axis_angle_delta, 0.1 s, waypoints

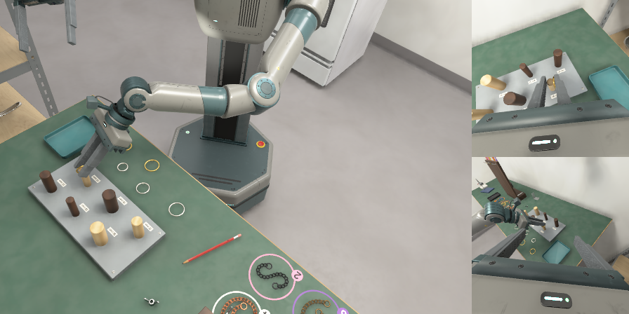R 491 -462 301, 77 25 -58, 8 -95 -30, 128. L 720 -324 91, 44 -50 -74, -75 -66 0, 22. Camera 1278 70 923, -64 0 -77, -13 99 11

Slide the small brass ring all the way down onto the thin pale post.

right position: 0.0 0.0 0.0; rotation: -0.72 -0.69 0.01 0.1
left position: 0.0 -0.1 -0.6; rotation: -0.66 0.10 -0.75 0.7; gripper: 0.0
